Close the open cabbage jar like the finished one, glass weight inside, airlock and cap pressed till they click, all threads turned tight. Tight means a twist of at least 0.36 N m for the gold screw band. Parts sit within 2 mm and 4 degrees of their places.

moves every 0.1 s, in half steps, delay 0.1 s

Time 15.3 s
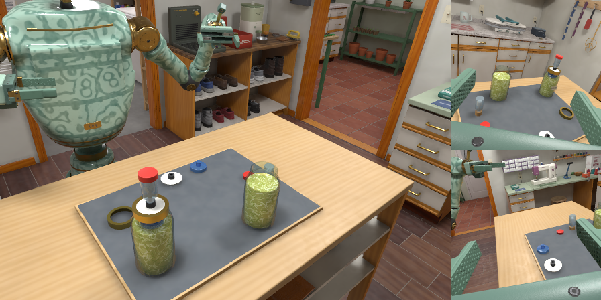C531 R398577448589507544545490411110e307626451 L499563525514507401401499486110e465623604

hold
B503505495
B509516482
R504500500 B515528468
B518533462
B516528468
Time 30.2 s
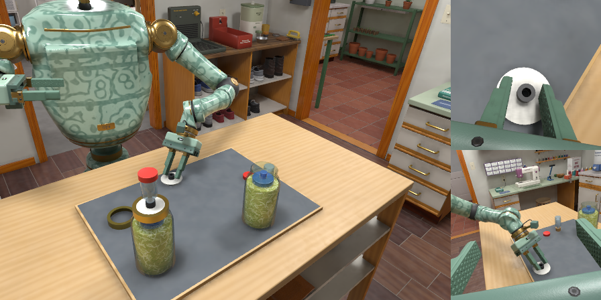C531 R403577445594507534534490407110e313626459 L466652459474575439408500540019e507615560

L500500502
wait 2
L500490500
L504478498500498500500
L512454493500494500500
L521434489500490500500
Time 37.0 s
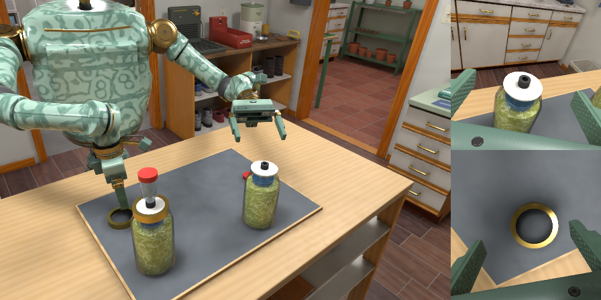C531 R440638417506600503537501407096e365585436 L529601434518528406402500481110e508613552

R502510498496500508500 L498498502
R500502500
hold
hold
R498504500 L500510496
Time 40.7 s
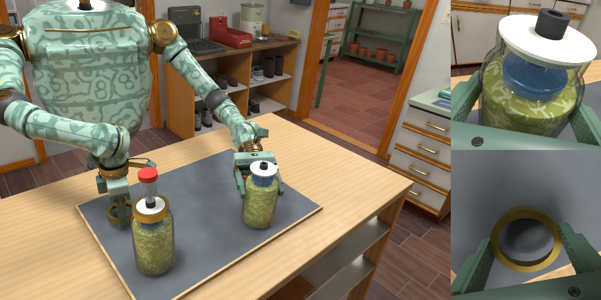C531 R439648414500600500541500409073e370587438 L530631416516529406401500483089e499620537

R500446506500484500500 L439476516498512500500
R500446506500484498500 L427476520498516500500
R502446506500484498500 L419478521496518498500
R502448506500484500500 L414484523496518498500
R501448510500484500500 L412486523498520500500
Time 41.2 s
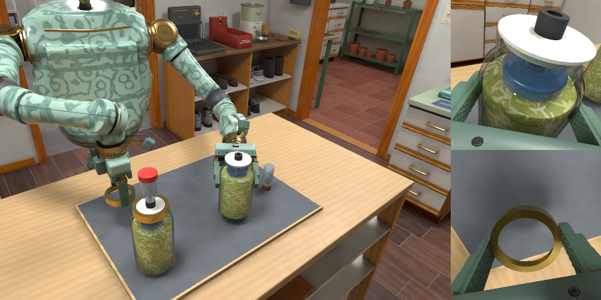C531 R439635415501600500553500415073e369580436 L513628420504529404400500496089e499622542

R502446508500484500500 L415486521498520500500
R502446508500484500500 L415486521496520500500
R503446510500484500500 L412488523496520500500
R503448512500484500500 L414488523498518500500
R503448512500484500500 L414488523498518500500
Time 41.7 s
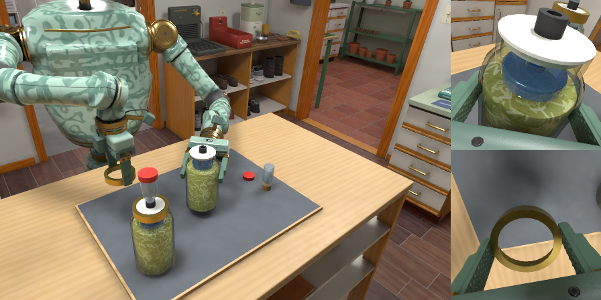C531 R440621417500600500565500424073e370571436 L490628425487529405401500514089e498624548

R505448514500484500500 L412490523498520500500
R505448514500484498500 L412490523496520500500
R505448516500484500500 L414492523496520502500e496504504
R507450518500484500500 L416494523498518502500e496504502
R509452521500486500500 L422494523498516500500
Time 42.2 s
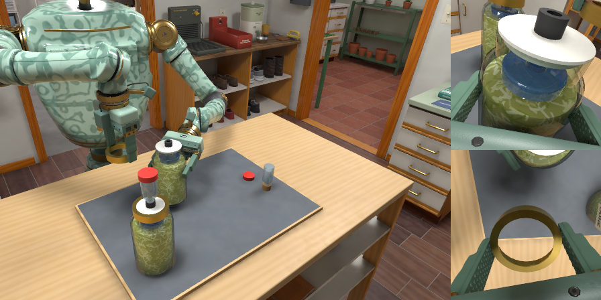C531 R442606421500600500577500437073e372560437 L464628430469528409405500533089e495627550

R511454525500484500500 L431496522498516500500
R512456529500484500500 L447498517498514500500
R516462533500484498500 L461498512498510500500
R520470537500484498500 L478500507
R519480541500484500500e521492513 L490504503
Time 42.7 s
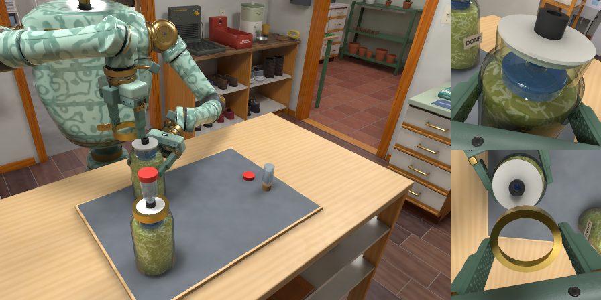C531 R446596428500600500585500448073e375554439 L452629434459528413409500542089e494628549

R521494543500484500500e523506511 L498504504
R521508543500484500500e519512509 L500504504
R519520541500484500500e515510509 L500504502
R518528535500484500500e512518507 L500504502
R514534531500486498500e512524503 L498502504
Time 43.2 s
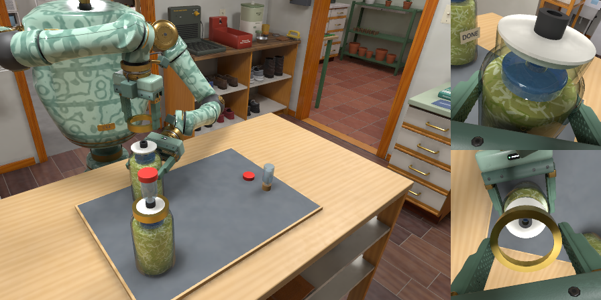C531 R452597438500600500592500461073e380554443 L451631433459528413409500542089e493629550

R512536525500486498500 L500502502
R507526516500490500500
R503518512500494500500
R502508506
hold
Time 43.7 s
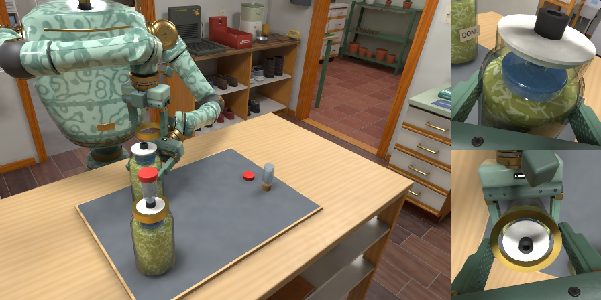C531 R454605443500600501596500470073e382559443 L451633434459528413409500542089e493629550

R498498502
hold
R498498502498500500500
R496500498494498502500
R493502492490500503500
R487508487480500507500
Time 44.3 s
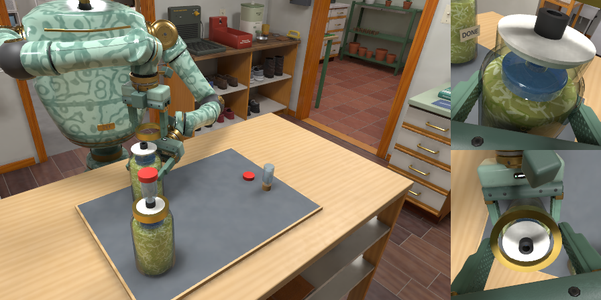C531 R454606443500600498596500471073e382559443 L451633434460528413409500542089e492629550

R483514483471500510500
R487518485471500510500
R493520492475500509500
R496520496484500505500
R496516498492500502500
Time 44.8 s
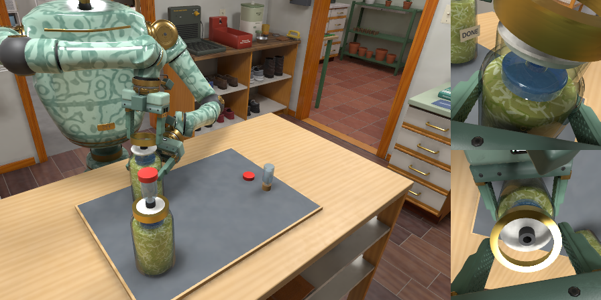C531 R451610439493597477596500471073e383557444 L451633434460528413409500542089e492629550

R496510498
R496508496
R496506496504500498500
R496502496506500496500
R496500496514500495500
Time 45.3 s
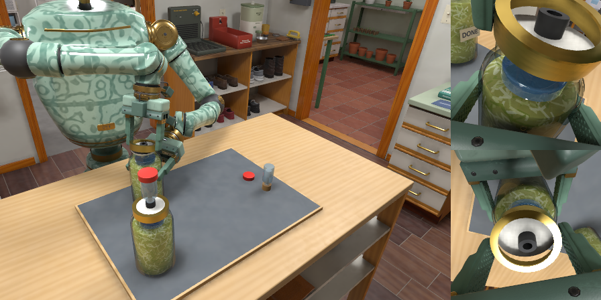C531 R451613438493597475596500471073e382560443 L451633433459528413409500542089e493629550

R498500496520500493500
R498502498522500493500
R498502498522500493500
R498504500518502493500
R498506502512502495500
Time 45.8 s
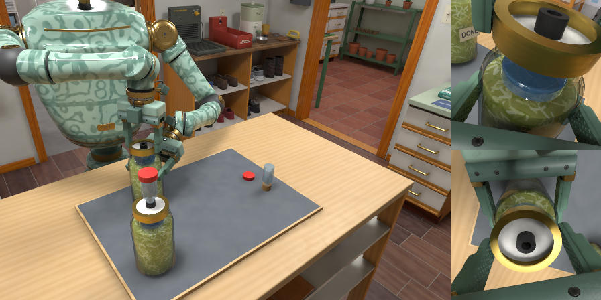C531 R451615437499600495596500471073e379564441 L451633433459529413409500542089e493629550

R498506502506500498500
R498504502
R498504502502500500500
hold
hold
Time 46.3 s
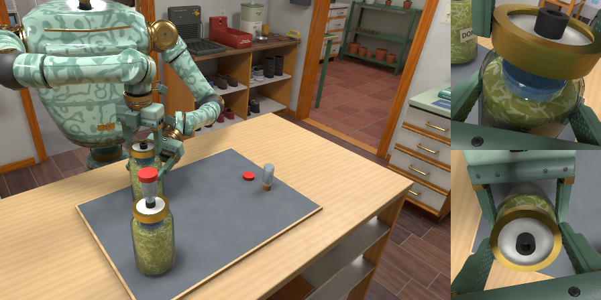C531 R451615437500600500596500471073e378565440 L451633434460528413409500542089e492629550

hold
R498502502500530500500e500514498
R498500502500562500500
R498500502502584502500
R498500502502598502500
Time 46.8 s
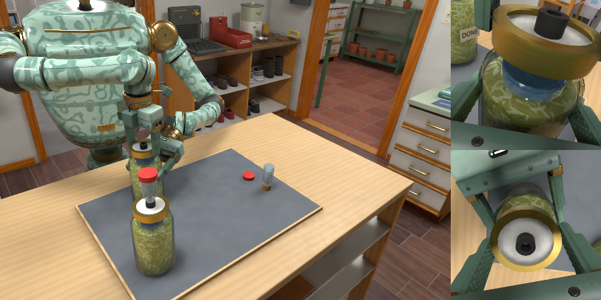C531 R451615437500600500583500444073e378567440 L451633433459528413409500542089e493629550

R496500504500604502500e502522502
R496500502502602502500
R498500502502602502500
R498500504502602504500
R498500504504602502500e502500500
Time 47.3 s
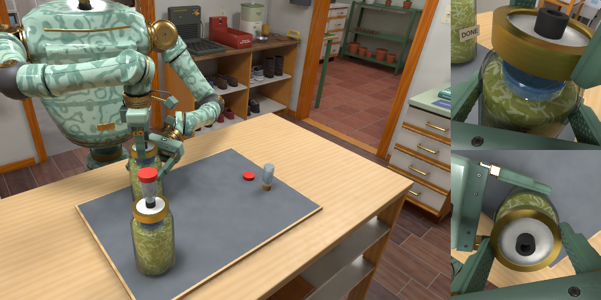C531 R451615437501600499500499400073e379571441 L451633434459528413409500542089e493629550

R498500502504604502500
R498500502504604502500e500498500
R498500504502602502500
R498500502502602500500e498502498
R498500502502602500500e498498498
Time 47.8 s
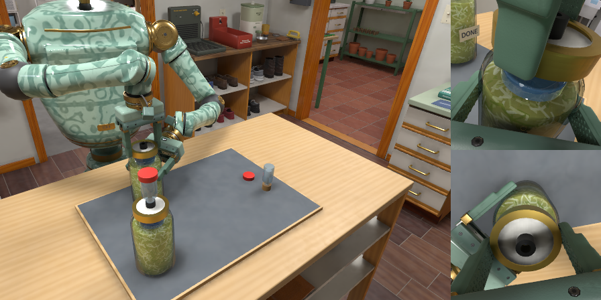C531 R451615438500600500412500452073e379572441 L451633434459528413409500542089e493629550

R498500502502602502500
R500500502502602502500e500500500
R498500502502604502500
R498500502500604502500e500500500
R498500502502604504500
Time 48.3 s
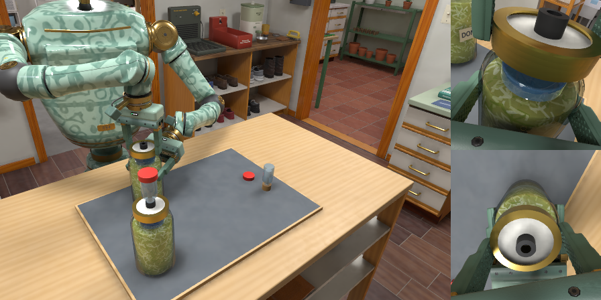C531 R451616438501600500407501537073e379572441 L451633434459528413409500542089e493629550

R498500502502602504500e504498502
R498500502502602504500e502494502
R498500502504602504500
R498500502504602504500e504498502 L500496504498500500500
R498500504504600502500
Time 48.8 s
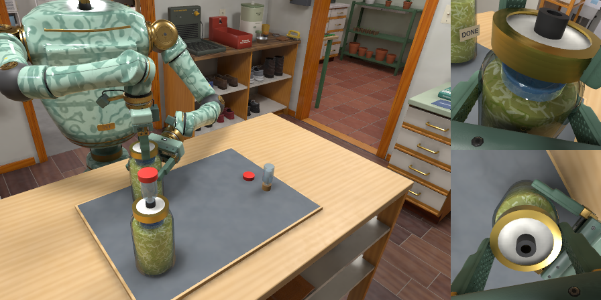C531 R451616437501600499487501599073e379572441 L451633434459528413409500542089e493629550

R498500504504582502500
R498500502504558500500
R498500502504532500500
hold
hold
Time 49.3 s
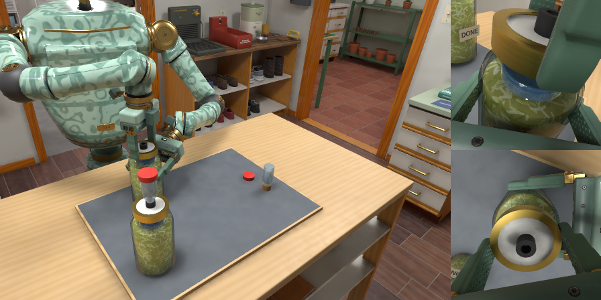C531 R451616437500600499533501594073e379573441 L451633434459528413409500542089e493629550

R498500502504500498515
hold
hold
hold
R500498502500494500500
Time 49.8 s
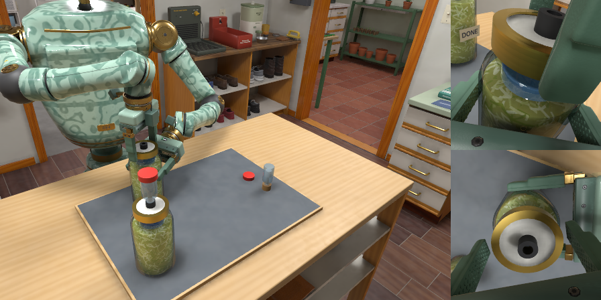C531 R451616437500600500534500594088e379574441 L451633434459528413409500542089e493629550

R500496502500468500500
R500496504500438498500
R498496504500414498500
R498498502498400498500
R500498502498394498500
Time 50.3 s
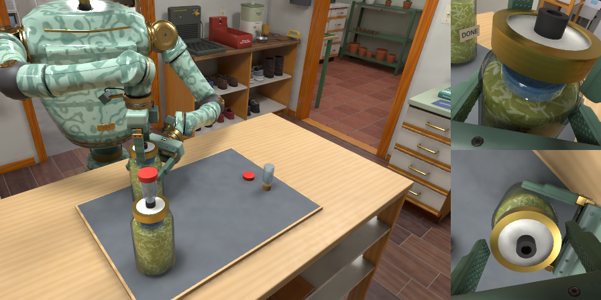C531 R451616438500600500482500598088e379571441 L451633434459528413409500542089e493629550

R500498502500394498500
R500496502500394498500
R500498502498394498500
R500498502498392498500
R500498502500392498500
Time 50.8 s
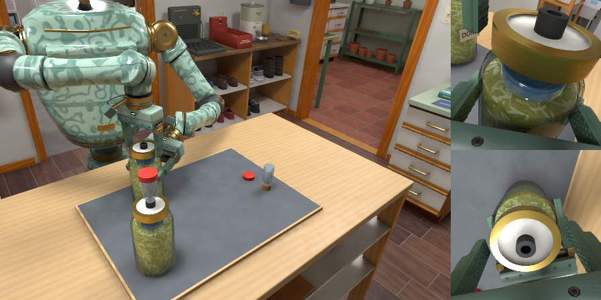C531 R451616438500600500407500537088e378566440 L451633434459528413409500542089e493629550

R500498502500394498500
R500498502498394498500
R498498502498394498500
R498498502500394498500
R500498502500394498500
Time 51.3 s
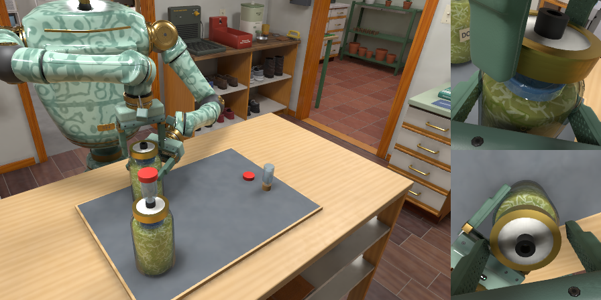C531 R451616438500600500419500441088e378561440 L451633434459528413409500542089e493629550

R500498502500394498500e500492502
R500498502498392498500
R500498502498392498500
R500498502500394498500
R500498502500394498500
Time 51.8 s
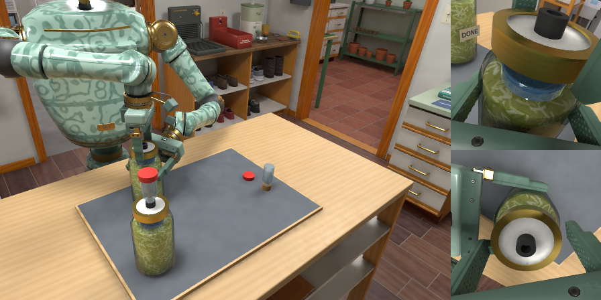C531 R451616438500600500518500402088e378557441 L451633434459528413409500542089e493629550

R498498502500394498500
R500498502500394498500
R500498502500394498500
R500498502498394498500
R498498502498392498500e498496500
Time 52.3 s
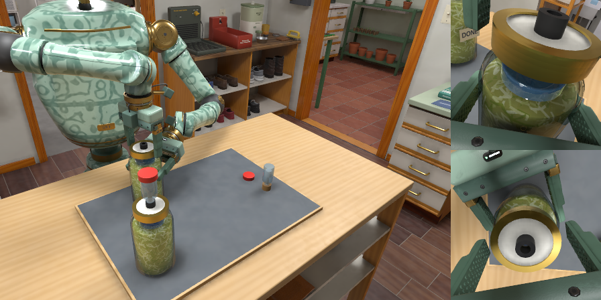C531 R451616438500600500593500463088e379554442 L451633434459528413409500542089e493629550

R498498502500392498500
R498498502500394498500
R500498502498398498500
R500498502498416498500
R500498502500440500500
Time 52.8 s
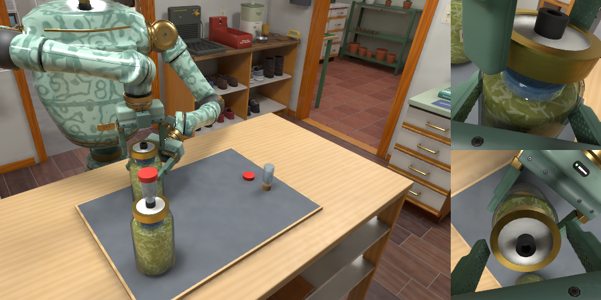C531 R451616438500600500588500548088e378553442 L451633434459528413409500542089e493629550

R500498500500468500500
hold
R498498502
hold
R500498502500500500475
hold
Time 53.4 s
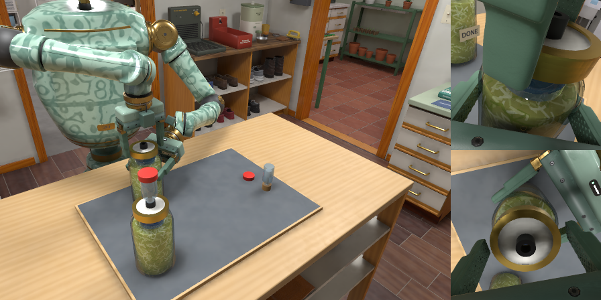C531 R451616437500600500576500565088e379553442 L451633434459528413409500542089e493629550

hold
hold
R498498504500506500500
R498500504500532500500
R500500502500560500500
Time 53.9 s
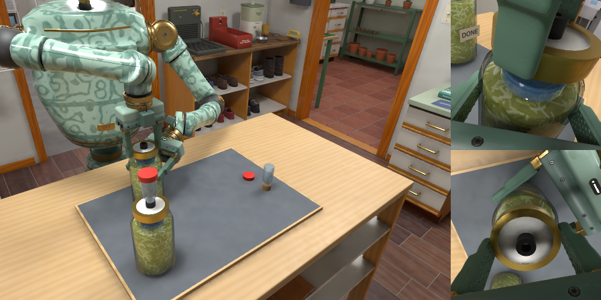C531 R451616437500600500577500564073e379553442 L451633434459528413409500543089e493629550

R500500502502584502500
R500500502502600502500
R498500502502604502500e498514496
R498500502502606502500
R498500502502606502500
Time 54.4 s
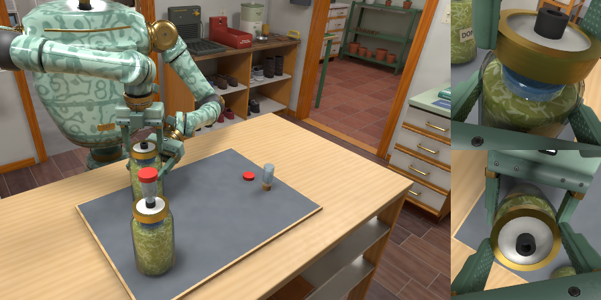C531 R451616437501600500600499491073e378554442 L451633434459527413410500543089e493629550

R498500504502606504500
R498500504502606504500
R498500504502606504500 L498496502
R498500504504606504500
R498500504506606504500e504516500
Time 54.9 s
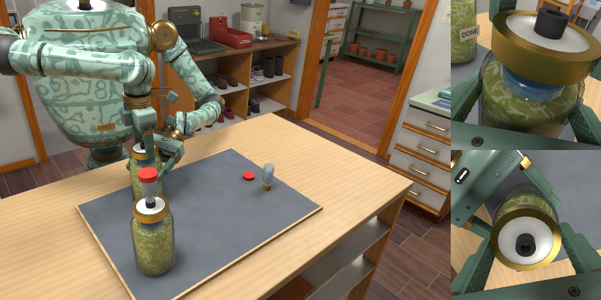C531 R451616437501600499545498411073e378556441 L451633434459528413409499543089e493629550

R498500504506606502500
R498500504506606502500
R500500504504606500500
R500500504504606500500
R500500502504606500500
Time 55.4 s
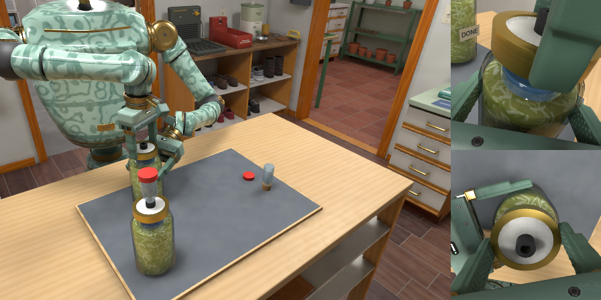C531 R451616437500600498449498414073e378559441 L451633434459528413409500542089e493629550

R500498502504602498500e498522496
R500498502502584498500
R500500502502564500500
R500500504502540498500
hold
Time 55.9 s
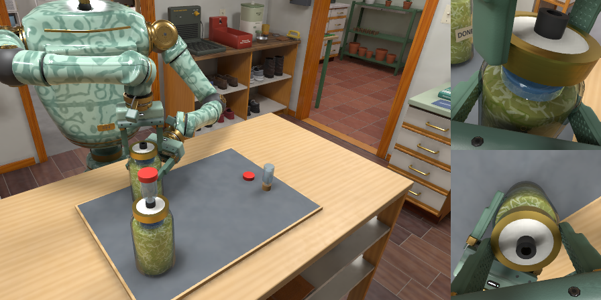C531 R450616437499600500403499477074e378563440 L451633434457528414410500545089e494628550

hold
R500498500
R500498500500504500500
R500498500500512500500
R500498502500522500500
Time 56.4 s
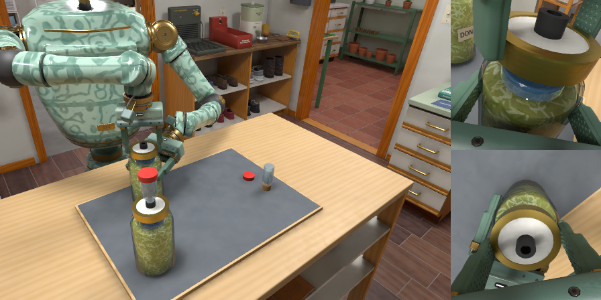C531 R451616438500600500401500484072e378563440 L451633434458528414410500544089e493629550

R500498500500528500500
R500498502500526500500
R500498504500520500500
hold
R500498502
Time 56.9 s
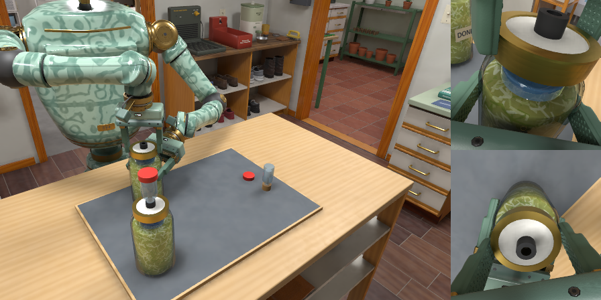C531 R451616438500600500400500497073e378564440 L451633434456528414411500545089e495627550

hold
R500498502500508498515
hold
hold
hold
hold
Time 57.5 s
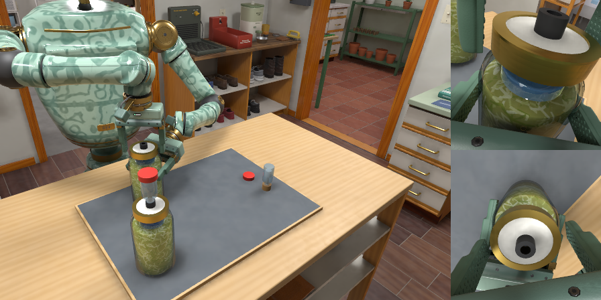C531 R451616438501600500400501500088e378564440 L451633434460528413409500542089e493629550

R498490500
R498478502
R496462502 L500492502
R492452500498496498500 L500490502
R482450495492488494500 L500486502
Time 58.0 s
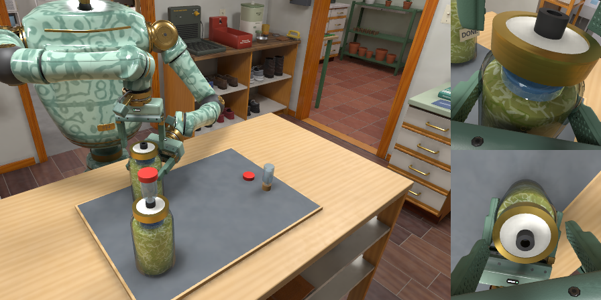C531 R450612438501600500400501501088e378561440 L451633434459528413409500542089e493629550

R469456490489480489500 L504480500
R457466485485476487500 L516480497498496500500
R449478483483474485522 L530482494498490500500
R447488483483474485500 L551484491498486500500
R445492483481474487500 L567484486500482500500
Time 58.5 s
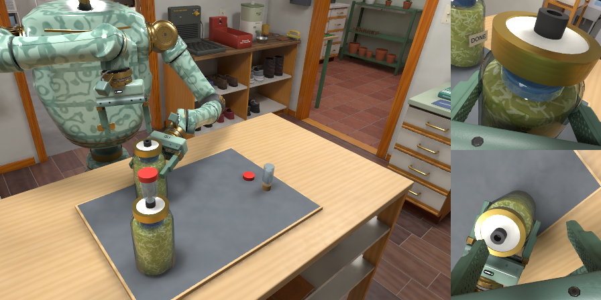C531 R440602433514598489403511479110e359556432 L456630432464528411407500538089e494628550

R443496482479474489500 L579488483500478500500
R443500482479474491500 L583490483498478500500
R443502482479474491500 L585490483498478500500
R445502483479474491500 L587490483500476500500
R445504483479476491500 L587492483500476500500
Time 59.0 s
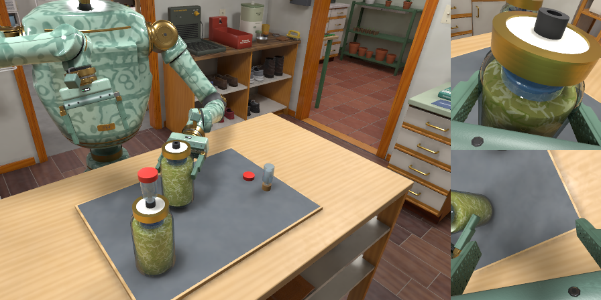C531 R427601428527593476412515455110e341557428 L477628428480528406402500521089e495628550

R443504482476476493500 L585492483498478502500
R443504482474476492500 L585492483498478500500
R443504482474478492500 L585492485498476500500
R445504483474480494500 L585494485500476500500
R449502485476482497500 L585496485500478500500
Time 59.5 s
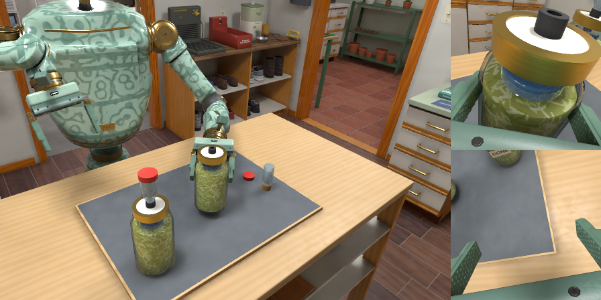C531 R412603423542583464426509433110e317562430 L501627424501528404400500499089e494627547

R462500492482486497500 L585494485498478500500
R476500497488490497500 L581494487498478500500e502490474
R488500499 L573496488500480500500
L561498492500484498500
R498498502 L542498495498488498500
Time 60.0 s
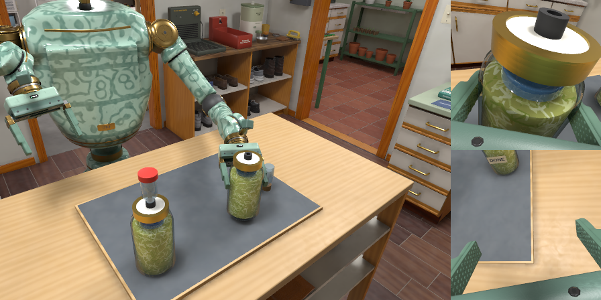C531 R403603420549576458435500424110e305564434 L523628420520528406402499479089e494625540

L526498498498492500500
L510500501
L502500502
L498504502
L498502502
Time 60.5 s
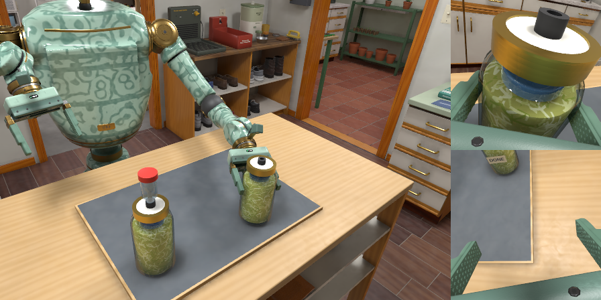C531 R403603420549577458434500425110e305564434 L531631418526528407404499473089e493625538

L498500504
L498496504
hold
hold
hold
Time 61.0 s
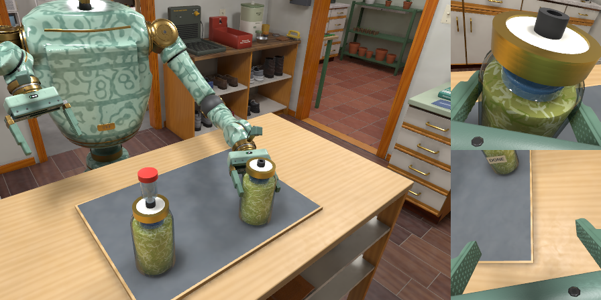C531 R403603420549577458434501425110e305564434 L530632418526527407404500473089e493625538

hold
hold
R496498504
hold
R498496502
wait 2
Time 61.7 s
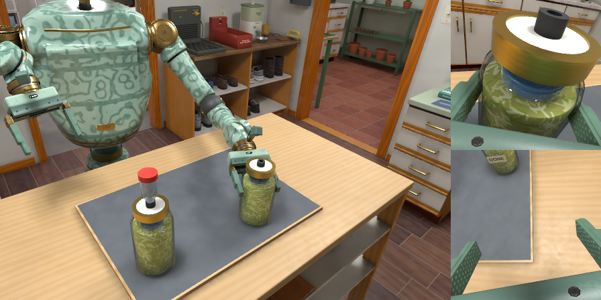C531 R403603420549577458434501425110e304564434 L530632418526527407404500473089e493625538

L500496502500498500504
hold
L500496504500500500508
hold
L500500502502500500520
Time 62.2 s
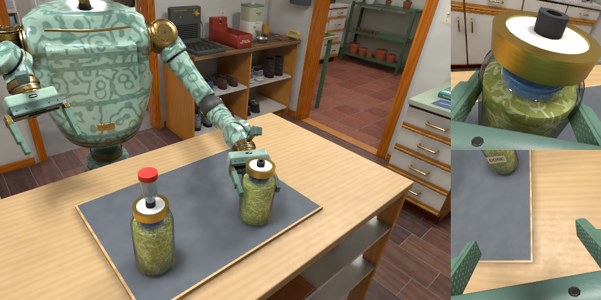C531 R403603420549577458434501425110e304564434 L530632418526527407404500473089e493626538

hold
hold
hold
L498500506
L495496514
